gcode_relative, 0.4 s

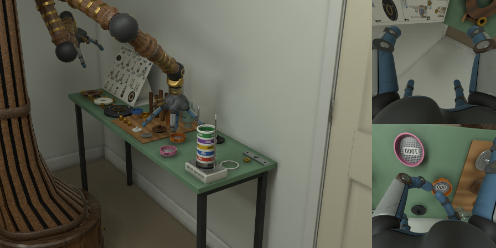R 585 -406 81, -1 0 -100, 52 86 0, 15, tips 0 -17 163, 145 0 158, 0 17 163, -146 0 158. L 396 581 246, 39 42 -82, -23 -82 -53, 195, tips 0 110 179, 110 0 179, 0 -110 179, -110 0 179. Base. Camera -201 -2330 951, 37 85 -37, 92 -40 0

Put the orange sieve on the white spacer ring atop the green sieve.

T1 G91 G1 X9.8 Y6.0 Z-26.8 A0.1 B-0.1 C1.6 S14.9
